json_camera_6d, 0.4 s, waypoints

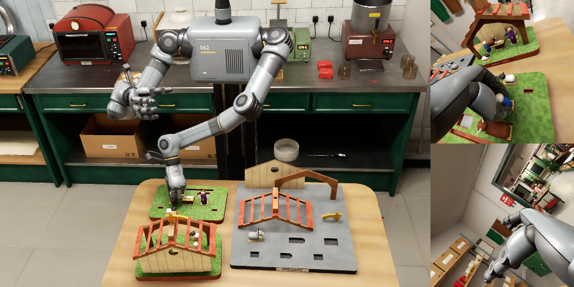R -163 -137 1273, 93 -2 -37, -32 49 -81, 96, tips 17 -13 122, 29 106 123, 6 107 125, -18 107 121. L -171 219 1723, -8 82 56, -42 -54 73, 19, tips 16 -23 124, 25 -59 125, 6 -59 125, -14 -43 56. Base. Camera 1251, -7 -79 -60
{"right": {"position": [-0.163, -0.137, 1.273], "rotation": [-0.193, -0.873, -0.449, -0.316, 0.488, -0.813], "gripper": 0.096, "thumb": [0.017, -0.013, 0.122], "index": [0.029, 0.106, 0.123], "middle": [0.006, 0.107, 0.125], "ring": [-0.018, 0.107, 0.121]}, "left": {"position": [-0.171, 0.219, 1.723], "rotation": [-0.906, 0.176, -0.386, -0.416, -0.538, 0.733], "gripper": 0.019, "thumb": [0.016, -0.023, 0.124], "index": [0.025, -0.059, 0.125], "middle": [0.006, -0.059, 0.125], "ring": [-0.014, -0.043, 0.056]}, "base": [0.000, 0.000, 0.000]}

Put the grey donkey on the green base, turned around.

{"right": {"position": [-0.163, -0.137, 1.273], "rotation": [-0.193, -0.873, -0.449, -0.316, 0.488, -0.814], "gripper": 0.096, "thumb": [0.017, -0.013, 0.122], "index": [0.029, 0.106, 0.124], "middle": [0.006, 0.107, 0.125], "ring": [-0.018, 0.107, 0.121]}, "left": {"position": [-0.171, 0.218, 1.723], "rotation": [-0.906, 0.175, -0.386, -0.416, -0.539, 0.732], "gripper": 0.041, "thumb": [0.016, -0.017, 0.124], "index": [0.026, -0.074, 0.125], "middle": [0.006, -0.074, 0.125], "ring": [-0.014, -0.040, 0.063]}, "base": [0.000, 0.000, 0.000]}
